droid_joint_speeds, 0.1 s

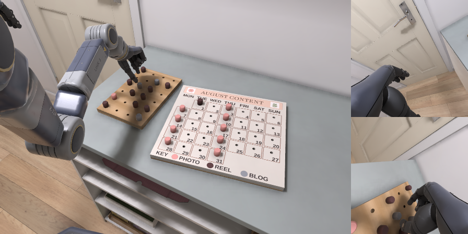R joints -22 28 19 72 -20 -60 -10, 609 -165 831, 6 -29 -96, 98 18 0, 21, tips 15 22 125, 15 72 126, 6 43 74, -10 40 66, -21 39 60. L joints 4 31 -2 108 2 -103 -1, 514 208 1006, 0 0 -100, -100 0 0, 96, tips 15 12 123, 21 -106 124, 4 -106 125, -13 -107 122, -28 -104 102. Torso joints 619. Base. Camera -80 -486 1353, 69 18 -70, 23 -97 -3

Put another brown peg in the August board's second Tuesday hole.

[-0.17, 0.15, -0.09, -0.27, -0.31, 0.00, 0.42, 0.78, 0.000, 0.000, 0.000, 0.000, 0.000, 0.000, 0.000, 0.000, 0.000, 0.000, 0.000, 0.000, 0.000, 0.000, 0.000, 0.00, 0.00, 0.00, 0.00, 0.00, 0.00, 0.00, 0.00, 0.000, 0.000, 0.000, 0.000, 0.000, 0.000, 0.000, 0.000, 0.000, 0.000, 0.000, 0.000, 0.000, 0.000, 0.000, 0.000, 0.000, 0.000, 0.00]
